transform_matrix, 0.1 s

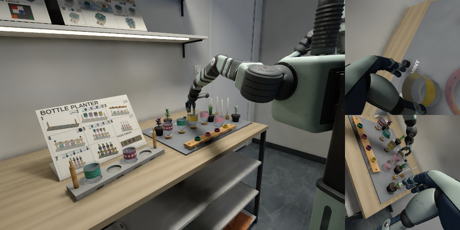R 389 -237 1132, 1 0 -100, 64 76 1, 81, tips 13 -10 103, 18 89 104, 3 90 105, -11 90 102. L 717 190 886, 0 1 -100, -100 -6 0, 66, tips 13 0 105, 20 -79 106, 5 -79 105, -8 -34 55. Base. Camera -389 629 1218, 93 -25 -28, -28 -96 -5
right matrix: -0.764 0.645 0.007 0.389 0.645 0.764 0.002 -0.237 -0.004 0.006 -1.000 1.132; gripper: 0.081; thumb: 0.013 -0.010 0.103; index: 0.018 0.089 0.104; middle: 0.003 0.090 0.105; ring: -0.011 0.090 0.102
left matrix: 0.057 -0.998 -0.003 0.717 -0.998 -0.057 0.005 0.190 -0.005 0.003 -1.000 0.886; gripper: 0.066; thumb: 0.013 0.000 0.105; index: 0.020 -0.079 0.106; middle: 0.005 -0.079 0.105; ring: -0.008 -0.034 0.055
base: 0.000 0.000 0.000

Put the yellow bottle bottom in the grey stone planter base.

left matrix: 0.056 -0.998 -0.001 0.717 -0.998 -0.056 0.005 0.190 -0.005 0.001 -1.000 0.874; gripper: 0.057; thumb: 0.013 -0.005 0.105; index: 0.020 -0.075 0.106; middle: 0.005 -0.074 0.105
